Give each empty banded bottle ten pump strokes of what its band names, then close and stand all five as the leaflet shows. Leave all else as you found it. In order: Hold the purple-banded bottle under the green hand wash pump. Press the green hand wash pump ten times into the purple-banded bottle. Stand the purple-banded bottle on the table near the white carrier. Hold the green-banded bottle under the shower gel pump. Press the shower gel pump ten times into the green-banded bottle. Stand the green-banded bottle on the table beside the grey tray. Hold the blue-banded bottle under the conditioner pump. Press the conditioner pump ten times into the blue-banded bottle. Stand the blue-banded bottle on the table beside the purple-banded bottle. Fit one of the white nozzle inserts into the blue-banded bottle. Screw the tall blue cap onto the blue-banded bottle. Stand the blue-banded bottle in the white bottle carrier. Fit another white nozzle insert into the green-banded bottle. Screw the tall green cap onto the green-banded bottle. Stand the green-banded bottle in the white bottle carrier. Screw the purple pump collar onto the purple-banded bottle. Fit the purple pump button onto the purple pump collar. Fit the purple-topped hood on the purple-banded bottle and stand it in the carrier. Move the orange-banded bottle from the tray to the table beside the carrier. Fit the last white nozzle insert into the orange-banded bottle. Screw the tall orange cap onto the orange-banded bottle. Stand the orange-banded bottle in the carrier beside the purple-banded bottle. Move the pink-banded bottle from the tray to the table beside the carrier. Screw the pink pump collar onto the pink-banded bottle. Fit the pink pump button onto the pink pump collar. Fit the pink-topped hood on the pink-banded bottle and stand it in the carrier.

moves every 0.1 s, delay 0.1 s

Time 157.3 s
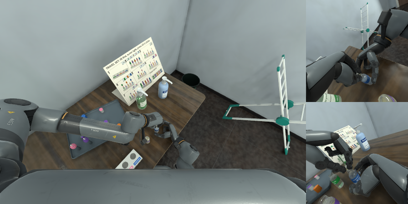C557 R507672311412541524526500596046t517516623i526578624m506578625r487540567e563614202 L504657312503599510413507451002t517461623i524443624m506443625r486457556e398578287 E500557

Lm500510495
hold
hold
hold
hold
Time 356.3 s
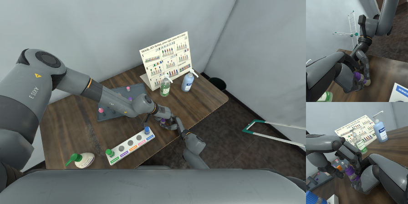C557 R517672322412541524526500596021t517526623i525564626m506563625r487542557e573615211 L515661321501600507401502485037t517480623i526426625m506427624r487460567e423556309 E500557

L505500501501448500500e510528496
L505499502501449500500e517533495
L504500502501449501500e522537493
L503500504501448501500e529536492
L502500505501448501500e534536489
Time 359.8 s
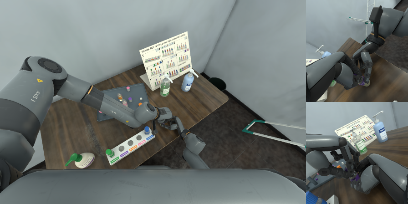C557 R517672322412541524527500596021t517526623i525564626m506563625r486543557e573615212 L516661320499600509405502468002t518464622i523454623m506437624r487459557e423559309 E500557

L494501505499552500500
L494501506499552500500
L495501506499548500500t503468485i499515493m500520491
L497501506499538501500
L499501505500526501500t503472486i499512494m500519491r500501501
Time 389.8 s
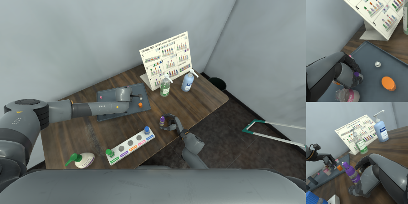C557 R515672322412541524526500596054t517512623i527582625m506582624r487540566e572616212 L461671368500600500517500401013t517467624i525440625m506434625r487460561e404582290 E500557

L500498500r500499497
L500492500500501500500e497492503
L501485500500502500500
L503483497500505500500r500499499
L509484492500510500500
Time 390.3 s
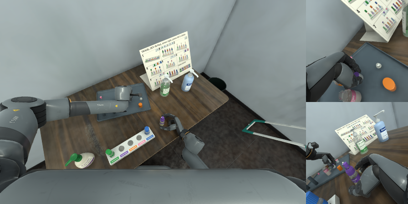C557 R515672322412541524526500596054t517512623i527582625m506582624r487540566e572616212 L461668368500600500515500401013t517467623i525440625m506435625r487459558e403579290 E500557

L521485483500515500500
L532485473500520500500
L541483465499525500500e495488502
L545481462499527500500t503482494m500510496r500499499e498487505
L548480461500528500500t503480493i499510497m500511496e501488507
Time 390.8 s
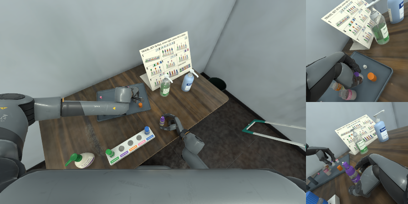C557 R515672322412541524526500596054t517512623i527582625m506582624r487540566e572616212 L474659356500600500483500402013t517467623i525440625m506435625r487458557e399574290 E500557

L548481460500529500500t503477492i499511496m500512495e505488510
L547481460499529500500t503476491m500513495e508486513
L547481460499528500500e511486515
L545481463499526499500i499511496e516486517
L539483467499524499500
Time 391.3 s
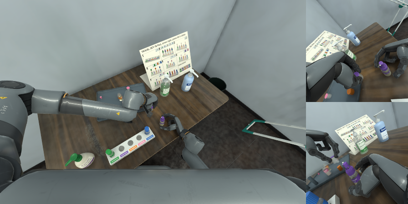C557 R515672322412541524526500596054t517512623i527582625m506582624r487540566e572616212 L500648334499600501434500425012t517467624i525441625m506435625r486457556e402567296 E500557

L528490476499518500500
L518496485499512500500
L508504493500508500500t502480493i499510497m500511496
L503510498500505500500t502484495i499508498m500510497
L500508500i499508497
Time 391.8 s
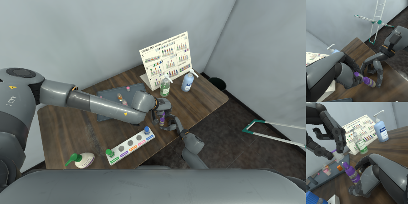C557 R515672322412541524526500596054t517512623i527582625m506582624r487540566e572616212 L514644322500600500414500449013t517467624i525441625m506435625r486457556e409563302 E500557

L499503500500501499500m500510496
hold
L500500500
hold
hold
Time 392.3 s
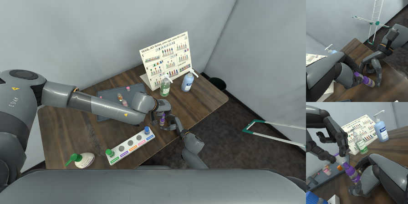C557 R515672322412541524526500596054t517512623i527582625m506582624r487540566e572616212 L514646322500600500413501451013t517467624i525441625m506435625r486457556e409564302 E500557

hold
L500502500
L500505499
L500508499
L500509499
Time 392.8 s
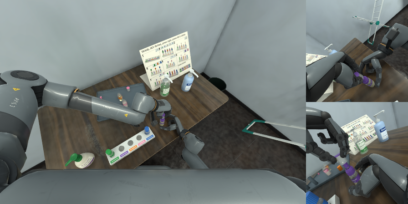C557 R515672322412541524526500596054t517512623i527582625m506582624r487540566e572616212 L514648322500600500413500451013t517467624i525441625m506435625r486457556e410565301 E500557

L501509500
L501508500
L500508500
L500508500
hold
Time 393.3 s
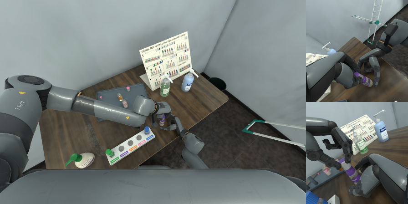C557 R515672322412541524526500596054t517512623i527582625m506582624r487540566e572616212 L514652322500600500413500451013t517467624i525441625m506435625r486457556e410569301 E500557

hold
Lt502480493m500510496
hold
L500501500
L500504500
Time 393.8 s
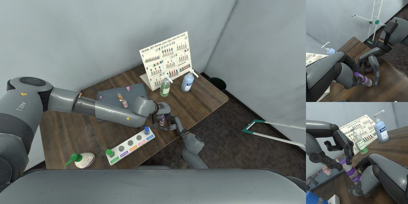C557 R515672322412541524526500596054t517512623i527582625m506582624r487540566e572616212 L514653322500600500413501451013t517467624i525441625m506435625r486457556e411570300 E500557

L500507500t502479493i499509497m500511496
L499510500t502477491i499510496m500512495
L499512500t502476491
hold
hold
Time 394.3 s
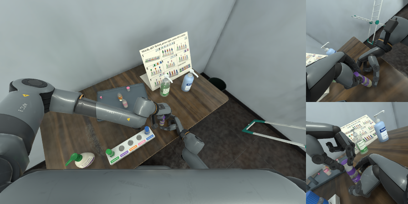C557 R515672322412541524526500596054t517512623i527582625m506582624r487540566e572616212 L515655323501600501413501451012t517467624i525442624m506436624r486457556e411571301 E500557

L498504501
L497500501
L498496501
L499494501
L501494500
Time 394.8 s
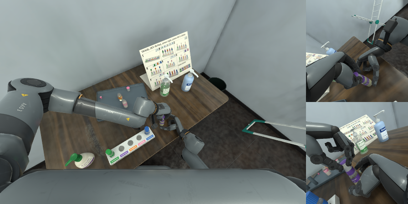C557 R515672322412541524526500596054t517512623i527582625m506582624r487540566e572616212 L514654322500600500413501451011t517467623i524443623m506435624r486457556e410570300 E500557

hold
hold
hold
hold
hold
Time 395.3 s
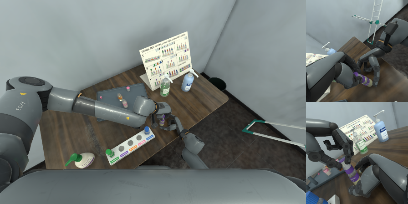C557 R515672322412541524526500596054t517512623i527582625m506582624r487540566e572616212 L514653322500600500413500451011t517466623i524443623m506435624r486457556e410569300 E500557

Li500507498m500514494
hold
hold
hold
L500492500e499491503
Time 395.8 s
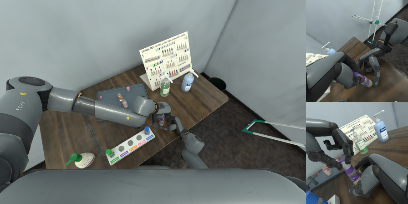C557 R515672322412541524526500596054t517512623i527582625m506582624r487540566e572616212 L514653322500600500413501451011t517466623i524442624m506435624r486457556e410569300 E500557

L499484500
L497481500500503500500
L494481500500508500500
L482486501500511500500
L468493501501514500500
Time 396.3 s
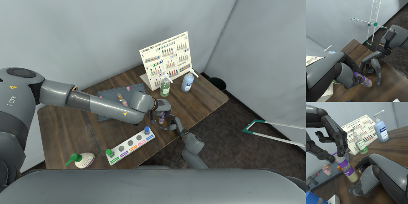C557 R515672322412541524526500596054t517512623i527582625m506582624r487540566e572616212 L513645322501600501410501456011t517466623i524442624m506435624r486457556e409561302 E500557

L453496499501520500500
L443496496500525499500
L443494489500526499500
L449494482500524499500
L462496481500519500500e513457498
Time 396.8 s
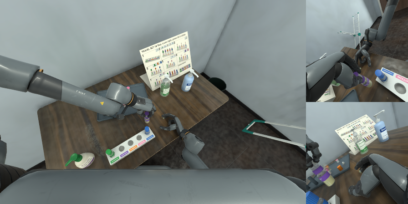C557 R516672322412541524526500596054t517512623i527582625m506582624r487540566e573616212 L489642320503600502400503494011t517466623i524442624m506435624r486457556e402534298 E500557

L477498482500513501500e505480497
L484499482499510501500e494496494
L485499483499510500500e485504490
L483501482499510501500e486505490
L479500476500513500500e482504485
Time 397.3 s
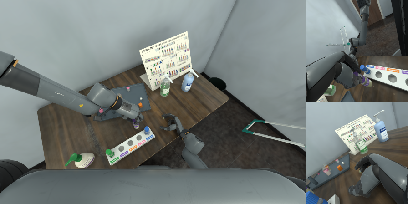C557 R515672322412541524526500596054t517512623i527582625m506582624r487540566e572616212 L475640310504600503402504520011t517466623i524442624m506435624r486457556e400524294 E500557

L471498462500519500500e475504476
L465497454499523500500e472504470
L465498455499522500500e476504470
L472500465500519500500e482503476
L484503479499514500500e491505489
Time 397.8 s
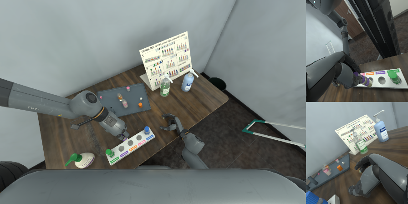C557 R515672322412541524526500596054t517512623i527582625m506582624r487540566e572616212 L459639291506600502415504552011t517466623i524442624m506435624r486457556e387526281 E500557

L493508490499509500500e498508500
L498514496499505500500e500514505
R500500500 L500513500e501514506
L499507500
hold
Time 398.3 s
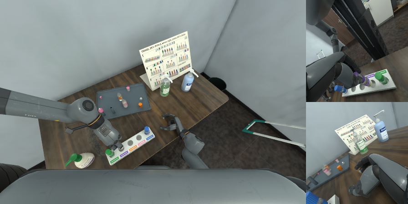C557 R515672322412541524526500596054t517512623i527582625m506582624r487540566e572616211 L454644285506600501424504565011t517466623i524442624m506435624r486457556e384531279 E500557

hold
L501499500500501500500
hold
hold
hold
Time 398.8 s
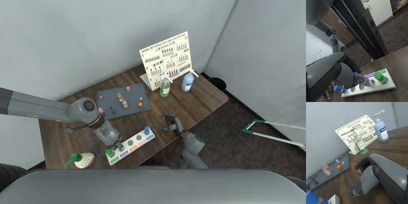C557 R515672322412541524526500596054t517512623i527582625m506582624r487540566e572616212 L454644285506600501424504565011t517466623i524442624m506435624r486457556e384531279 E500557

L500503499499500501500
L500507499497500501500e501507505
L501510500e500512504
L500511500t501477491e501513503
L500509500e500511501
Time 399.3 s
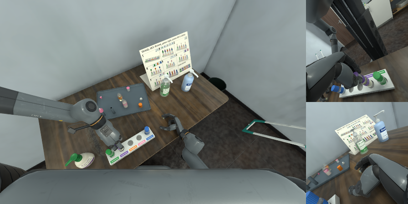C557 R515672322412541524526500596054t517512623i527582625m506582624r487540566e572616212 L454647284505600498424505565011t517466623i524442624m506435624r486457556e385535281 E500557

L499508500e499508500
L500504500500499500500e500506500
L500501500
hold
hold
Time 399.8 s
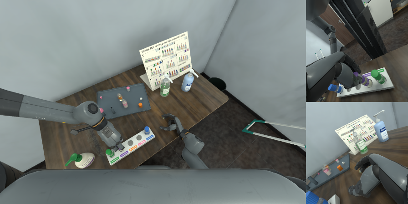C557 R515672322412541524526500596054t517512623i527582625m506582624r487540566e572616212 L454651284505600498424506565011t517466623i524442624m506434624r486457556e384538281 E500557

hold
L501502500
L501505500
L500507500e499510499
L500507500t501483494i500505499m500511496e498510498
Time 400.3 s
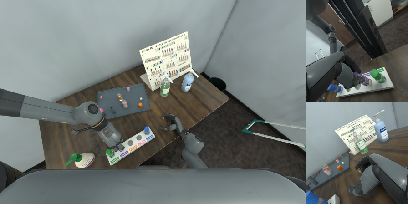C557 R515672322412541524526500596054t517512623i527582625m506582624r487540566e572616212 L454652285505600498424506564011t517466623i524442624m506434624r486457556e385539282 E500557

Lt500494499i500502500m500504499
Lt500501500i500499500m500499500
L500501500t500501500m500499500
Lt500501500i500498500m500498500
Lt500502500i500498500m500498500
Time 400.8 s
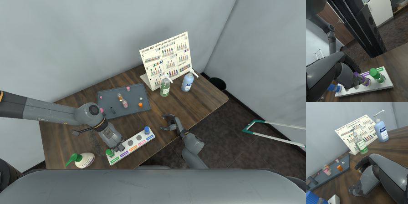C557 R515672322412541524526500596054t517512623i527582625m506582624r487540566e572616212 L454653285505600498424506564015t516469624i525441624m506433625r486457556e384541281 E500557

Lt500506500i501492500m500495500r500501502
Lt500510500i501488500m500492500r500501505
Lm500495500r500503506
Lt500504500m500499500r500502506
Lm500503500r500501505
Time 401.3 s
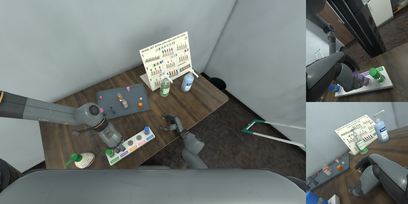C557 R515672322412541524526500596054t517512623i527582625m506582624r487540566e572616212 L454654285505600498424506564034t516477624i526429625m506425625r487459561e384542281 E500557

Lr500500504
L500498500t501498500i500502500m500503500
L500492500t501495499i500501500m500501499e498499495
L500486500t501488497i500505499m500504498r500499499e493498488
L500481500500496500500t500498500i500501500m500501500r500500501e490495482
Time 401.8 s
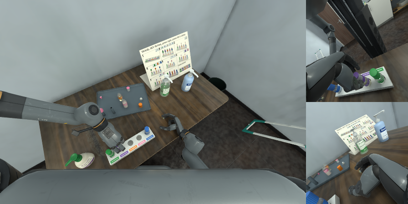C557 R515672322412541524526500596054t517512623i527582625m506582624r487540566e572616212 L454652285505600498424506565031t517476624i526429625m506429625r487460566e383541280 E500557

L499481503500491500500t500493499i500504500m500504500r500500499e490493480
L497488512500487500500t500506501i500499501m500500501r500500501e494497485
L496497524500483500500t500505501
L494502538500476500500
L492504551500469500500
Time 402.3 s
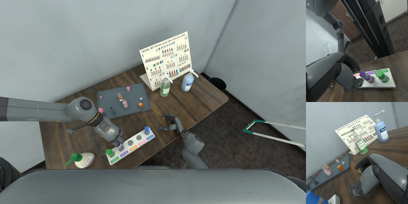C557 R515672322412541524526500596054t517512623i527582625m506582624r487540566e572616212 L453645290506600499413505549026t517474623i526431625m506431624r487460567e379539272 E500557

L490505557500465500500
L490505559501464500500
L490505560502463500500
L490505561501462501500
L490504561501462501500
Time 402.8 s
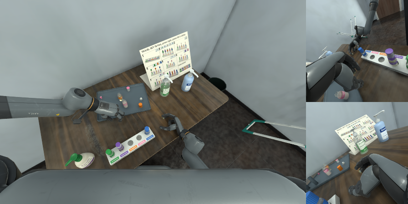C557 R515672322412541524526500596054t517512623i527582625m506582624r487540566e572616212 L448647321505600502401506486028t517476624i526430625m506431625r487460567e379542272 E500557

L491504561502463500500
L491505560502463500500
L491504560502464501500
L492503556501466501500
L493503550501469501500
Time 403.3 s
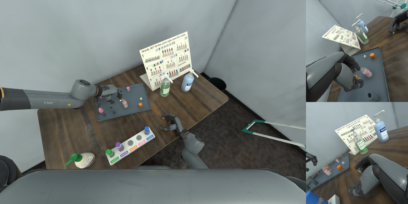C557 R515672322412541524526500596054t517512623i527582625m506582624r487540566e572616212 L443650355502600505434505425028t517476624i526430625m506431625r487460567e384547281 E500557

L495502536502478501500
L497501521501487501500
L499500510501493501500
hold
hold
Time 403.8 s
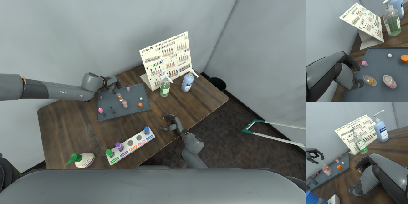C557 R515672322412541524526500596054t517512623i527582625m506582624r487540566e572616212 L440651372500600506465505406028t517476624i526430625m506431625r487460567e391548290 E500557

hold
hold
hold
hold
L503505497
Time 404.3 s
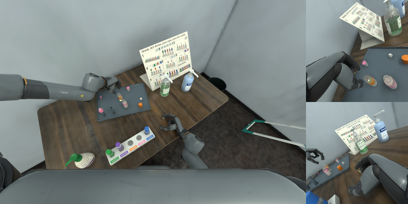C557 R515672322412541524526500596054t517512623i527582625m506582624r487540566e572616212 L441651372499600506465506406028t517476624i526430625m506431625r487460567e391548290 E500557

L506511495
L506516496
L504517498
L503515498
L501511499
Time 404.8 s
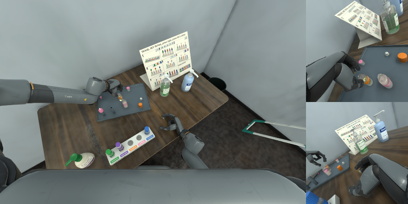C557 R515672322412541524526500596054t517512623i527582625m506582624r487540566e572616212 L443657370499600506465506406028t517476624i526430625m506431625r487460567e392554290 E500557

L501506499
L500502500
hold
Lt500496500i500504500m500503500
Lt500494500i499506500m500505500
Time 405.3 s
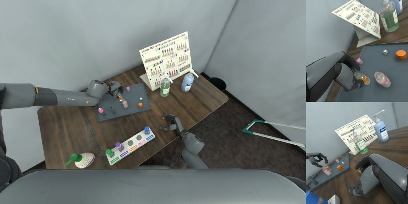C557 R515672322412541524526500596054t517512623i527582625m506582624r487540566e572616212 L443660370499600506465506406028t517476624i526430625m506431625r487460567e392557290 E500557

Li499506500m500505500
Lt500495500i499507500m500505500
Lt500495500i499507500m500505500
Lt500495500i499507500m500505500
Lt500500499i499507500m500501500
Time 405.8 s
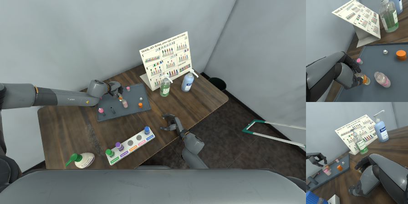C557 R515672322412541524526500596054t517512623i527582625m506582624r487540566e572616212 L443660370499600507465506406013t517468624i525440625m506438625r487460567e392557290 E500557

Lt501493497i500505498m500503498r500500499
Lt501484495i500507497m500506497r500500497
Li500504497
Lt501486496r500500497
Li500504498m500508497r500500497
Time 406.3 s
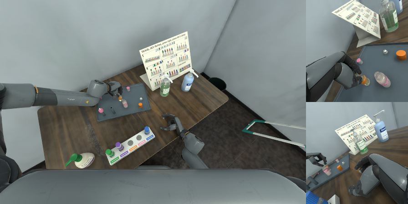C557 R515672322412541524526500596054t517512623i527582625m506582624r487540566e572616212 L443660370499600506465506406008t517466623i524444624m506438625r487460564e392557290 E500557

Lt501489496i500505498r500500497
Lr500500497
hold
Lr500499497
hold
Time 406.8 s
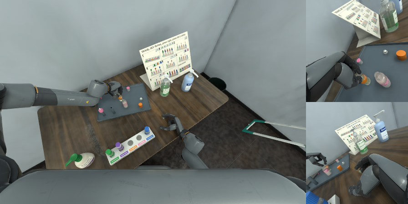C557 R515672322412541524526500596054t517512623i527582625m506582624r487540566e572616212 L443660370499600506465506406008t517466623i524444624m506438625r487460560e392557290 E500557

hold
Li500504499r500499498
hold
hold
hold
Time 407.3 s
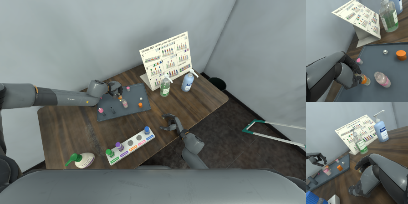C557 R515672322412541524526500596054t517512623i527582625m506582624r487540566e572616212 L443660370499600507465506406008t517465623i524444624m506438625r487458557e392557290 E500557

L500491500500501500500
L500482500500503500500
L501471500500508500500
L503464499500514500500
L512469499500516500500t501488496i500505498m500509495r500499500
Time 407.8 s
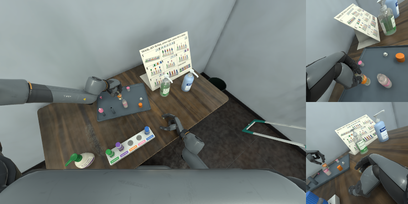C557 R515672322412541524526500596054t517512623i527582625m506582624r487540566e572616212 L443653370499600507460506409008t517465623i524444624m506438625r486458556e391551289 E500557

L523480498499516500500t501486496i500506498m500510495
L539489497499518500500t501485495m500511495
L553493495500522500500m500510496
L559496491500524500500
L558496485499524500500t501484495
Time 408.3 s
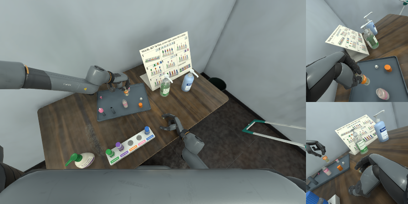C557 R515672322412541524526500596054t517512623i527582625m506582624r487540566e572616212 L460642368502600507430506428007t517466623i524445624m506439624r486457556e397541295 E500557

L554496475499524500500
L550495466500525500500t501483494i500506498m500512495
L545496458500525499500
L542496453500525499500
L541497450500525500500
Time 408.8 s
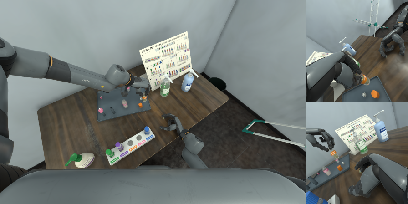C557 R515672322412541524526500596054t517512623i527582625m506582624r487540566e572616212 L489640352504600505405506468007t517465623i524445624m506439624r486457556e409538304 E500557

L540497451499524500500
L536498456499522500500
L531500462499520500500
L521508474499517499500
L512518485500515499500
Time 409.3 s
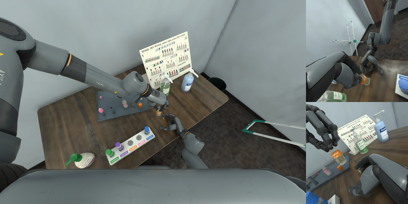C557 R515672322412541524526500596054t517512623i527582625m506582624r487540566e572616212 L510639327505600502401505512007t517465623i524445624m506439624r486457556e420536309 E500557

L505533493500514500500
L501542498500512500500
L500536500500507500500
L500525500
L500516499
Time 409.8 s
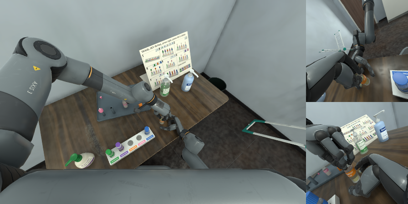C557 R515672322412541524526500596054t517512623i527582625m506582624r487540566e572616211 L513656322506600501406506535007t517465623i524445624m506439624r486457556e428550311 E500557

L500510499500500500500
L500505501
hold
hold
hold
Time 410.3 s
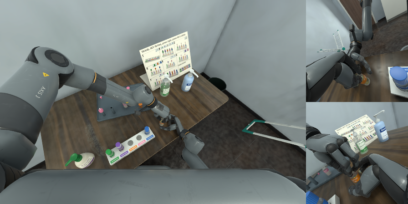C557 R515672322412541524526500596054t517512623i527582625m506582624r487540566e572616212 L513661323506600500407506535007t517465623i524445624m506438624r486457556e429555311 E500557

hold
hold
Lt501484495i500505498
Lt500492498i500502499m500506498
Lt500501500i500499500m500500501
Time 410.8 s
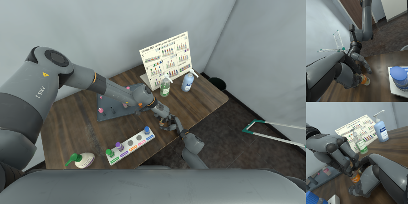C557 R515672322412541524526500596054t517512623i527582625m506582624r487540566e572616212 L513661323506600501406505535007t517465623i524445624m506439624r486457556e429555311 E500557

Lm500499500
Lt500501500i500499500m500498500
Lt500501500i500498500m500498499
Lt500503500i500496500m500497500
Lt500509500i501487500m500492499r500502504
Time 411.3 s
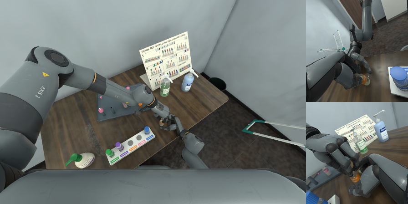C557 R515672322412541524526500596054t517512623i527582625m506582624r487540566e572616212 L513661323506600501406505535012t517467623i524443624m506436625r486457556e429555311 E500557

Lt500508500i501489500m500494500r500501505
Lt500505500m500498500r500501505
Lt500499500i500499500m500500501r500501507
L500496500m500502500
L500489500t501493499i500502500m500502499r500501503
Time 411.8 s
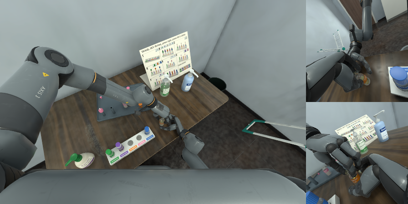C557 R515672322412541524526500596054t517512623i527582625m506582624r487540566e572616212 L513661323506600501406505535028t517475623i526431624m506430625r487459563e429555311 E500557

L500483500500497500500t500498500m500504499r500500501
L499480501500493499500t500497500
L494486507500490499500t500492498i500504499m500505499r500500498
L488497516500487500500t499500500i500500501m500500501r500501500
L480506527501481499500t500494498i500503499m500503499r500500499
